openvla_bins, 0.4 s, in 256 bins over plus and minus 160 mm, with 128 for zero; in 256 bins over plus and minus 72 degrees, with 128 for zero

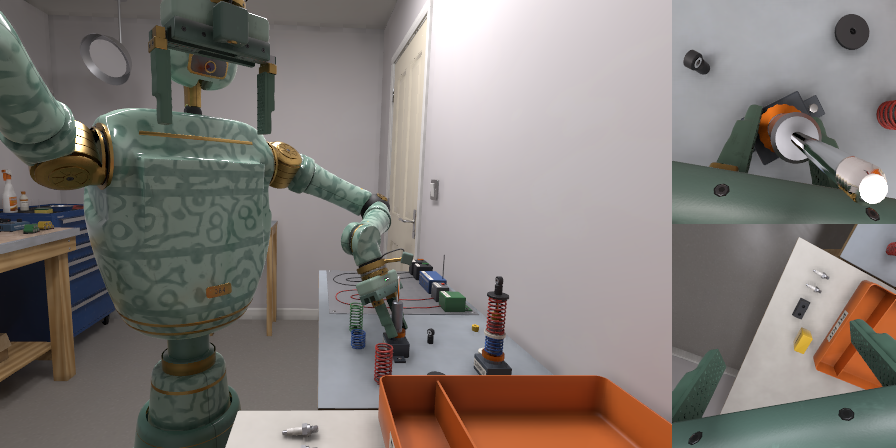R -138 -123 437, -3 99 13, 76 -7 65, 110. L 133 228 813, 36 92 -16, -59 9 -80, 39. Base. Camera 1242, 3 -99 -13

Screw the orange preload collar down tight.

128 128 128 128 128 128 255 128 128 128 126 191 137 79 128 128 128
